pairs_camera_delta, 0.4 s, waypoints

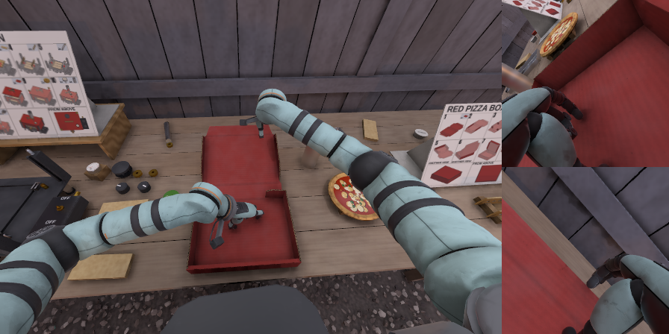R 32 -140 700, -2 57 82, -6 -82 57, 59, tips 13 5 94, 14 70 95, 6 84 106. L -13 168 564, -2 63 78, -91 31 -27, 41, tips 12 -3 97, 12 -76 98, 5 -37 63. Base. Head -8 44. Camera 551, 2 -63 -77

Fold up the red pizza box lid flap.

R: position x=+0 y=-6 z=+10 rotation rx=-1.8 ry=+0.0 rz=+0.0 grip=-1 thumb thumb_x=+0 thumb_y=+0 thumb_z=+0 index index_x=-1 index_y=+1 index_z=+0 middle middle_x=+1 middle_y=-1 middle_z=+0 | L: position x=-1 y=+3 z=+4 rotation rx=-0.1 ry=-0.1 rz=+0.1 grip=-1 thumb thumb_x=+1 thumb_y=+0 thumb_z=+0 index index_x=+1 index_y=+1 index_z=+0 middle middle_x=+0 middle_y=+0 middle_z=+0 | base forward=+0 left=+0 turn_left=+0.0
